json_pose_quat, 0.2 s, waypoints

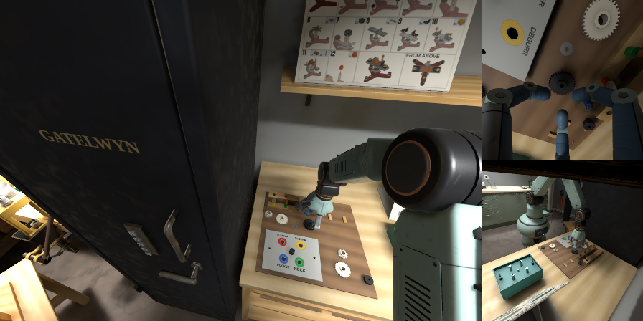R 503 23 917, 0 -1 -100, 100 -4 0, 32, tips 0 -27 134, 20 11 132, -20 11 132. Base. Camera 53 227 1567, 74 15 -65, 20 -98 0
{"arm": {"position": [0.503, 0.023, 0.917], "rotation": [0.003, 0.721, 0.693, -0.002], "gripper": 0.032, "thumb": [0.000, -0.027, 0.134], "index": [0.020, 0.011, 0.132], "middle": [-0.020, 0.011, 0.132]}, "base": [0.000, 0.000, 0.000]}

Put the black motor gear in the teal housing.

{"arm": {"position": [0.504, 0.024, 0.904], "rotation": [0.002, 0.721, 0.693, 0.001], "gripper": 0.029, "thumb": [0.000, -0.023, 0.133], "index": [0.020, 0.012, 0.133], "middle": [-0.020, 0.012, 0.133]}}
